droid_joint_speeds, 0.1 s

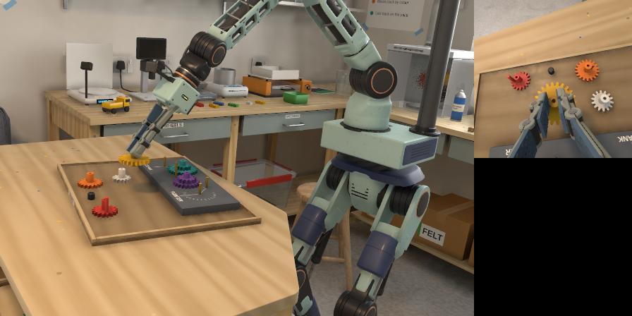R joints 28 41 21 90 -39 18 -150, 724 -168 123, 58 -13 -80, -21 -98 1, 15. Torso joints 327. Camera 1342 765 441, -68 -67 -28, -72 69 8

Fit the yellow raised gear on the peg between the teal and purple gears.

[0.10, -0.49, -0.14, 0.84, -0.12, -0.42, 0.11, 1.00, 0.000]
